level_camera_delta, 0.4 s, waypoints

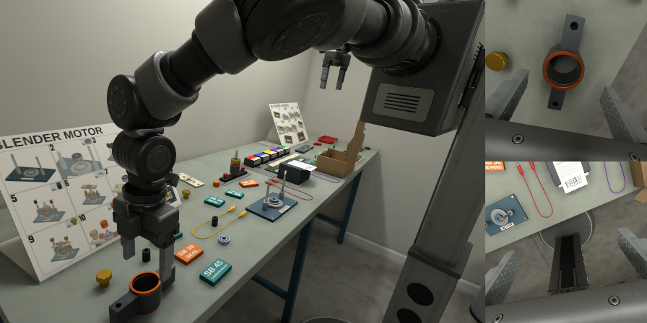R 343 18 1051, 0 100 0, 73 0 69, 110. L -136 347 396, 1 100 0, 87 -1 -49, 82. Base. Camera 447, 4 32 95, 99 -11 0

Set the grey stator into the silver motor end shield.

R500500501 L497570502500499501500 B500500500
